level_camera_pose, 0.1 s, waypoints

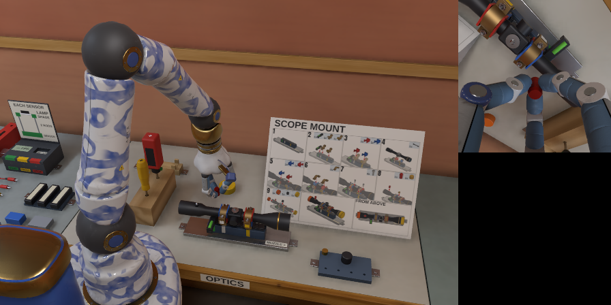R -52 746 898, 7 99 10, -100 7 -2, 9, tips 0 -12 146, 11 6 146, -10 6 147. Base. Camera 915, -2 57 82, 100 3 0
R487687475507599510400507498009t500500500i500500500m500500500 B500500500

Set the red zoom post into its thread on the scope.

R475689478504599512402507480000t500508496i490495494m510493494
